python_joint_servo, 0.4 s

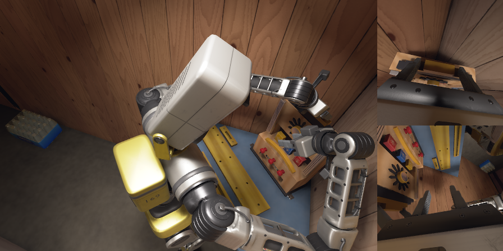R joints 69 43 -31 110 107 -100 -20, 395 -126 434, 3 64 -77, -100 5 -1, 48. L joints 91 -2 -65 76 39 -95 -118, 580 -66 439, 74 -4 -67, -4 -100 0, 92. Torso joints 473. Base. Camera -68 -329 1018, 27 55 -79, 89 -45 -1
right.servo_j([1.208, 0.744, -0.535, 1.914, 1.866, -1.746, -0.350])
right.gripper.move(0.048)
left.servo_j([1.591, -0.035, -1.141, 1.321, 0.678, -1.657, -2.057])
left.gripper.move(0.092)
torso.move(0.473)
base.move(0.000, 0.000, 0.000)

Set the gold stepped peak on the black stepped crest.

right.servo_j([1.207, 0.744, -0.536, 1.914, 1.866, -1.745, -0.350])
left.servo_j([1.644, -0.032, -1.091, 1.355, 0.726, -1.719, -2.067])
